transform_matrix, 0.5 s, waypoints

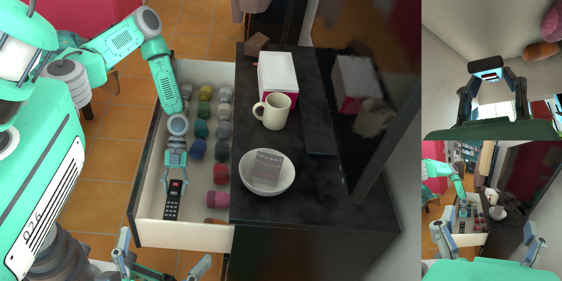R 377 -98 532, 18 98 -9, 98 -18 4, 116. L 275 292 88, 7 -74 -67, 100 9 0, 44. Base. Camera 469 -336 1039, -9 67 -73, 99 16 3
right matrix: -0.023 0.983 0.184 0.377 0.101 -0.181 0.978 -0.098 0.995 0.041 -0.095 0.532; gripper: 0.116
left matrix: -0.057 0.996 0.069 0.275 0.670 0.090 -0.737 0.292 -0.740 0.004 -0.672 0.088; gripper: 0.044
base: 0.000 0.000 0.000

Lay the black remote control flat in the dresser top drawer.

right matrix: -0.024 0.983 0.185 0.377 0.099 -0.181 0.978 -0.098 0.995 0.042 -0.093 0.531
left matrix: -0.058 0.996 0.066 0.276 0.668 0.088 -0.739 0.295 -0.742 0.001 -0.671 0.038; gripper: 0.036
